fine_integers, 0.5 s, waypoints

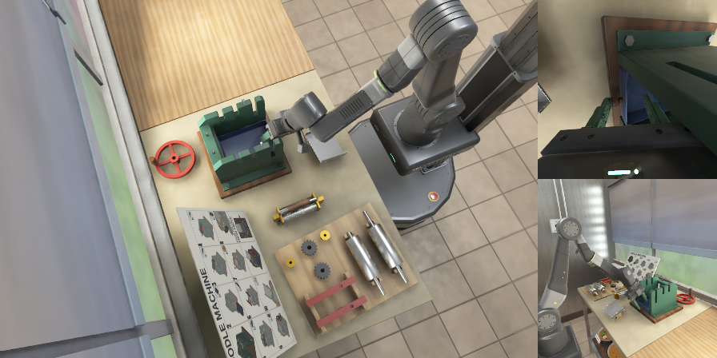R 561 -113 59, 38 -22 -90, 93 9 37, 59. Base. Camera 729 362 1144, -9 -30 -95, -93 37 -3
56103,-11280,5888,18589,19518,1408,5943,0,0,0

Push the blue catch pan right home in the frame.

55567,-11021,7439,18435,19464,1608,5809,26,-6,1
